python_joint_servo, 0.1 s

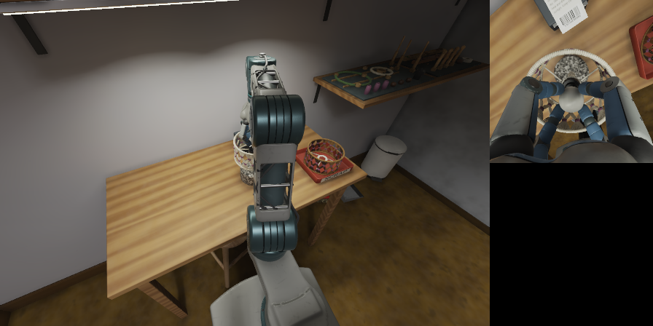R joints -2 16 12 87 -1 82 143, 590 -88 217, 0 0 -100, -92 -39 0, 40, tips 0 -29 157, 30 0 157, 0 30 157, -30 0 157. Torso joints 524. Base. Head -18 45. Camera 17 138 699, 67 -22 -71, -31 -95 0
arm.servo_j([-0.030, 0.284, 0.203, 1.517, -0.016, 1.424, 2.498])
arm.gripper.move(0.040)
arm.move_thumb(0.000, -0.029, 0.157)
arm.move_index(0.030, 0.000, 0.157)
arm.move_middle(0.000, 0.030, 0.157)
arm.move_ring(-0.030, 0.000, 0.157)
torso.move(0.524)
base.move(0.000, 0.000, 0.000)
head.move(-0.313, 0.785)

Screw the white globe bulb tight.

arm.servo_j([0.001, 0.239, 0.198, 1.524, -0.012, 1.423, 2.273])
arm.gripper.move(0.046)
arm.move_thumb(0.000, -0.033, 0.157)
arm.move_index(0.034, 0.000, 0.157)
arm.move_middle(0.000, 0.034, 0.157)
arm.move_ring(-0.034, 0.000, 0.157)
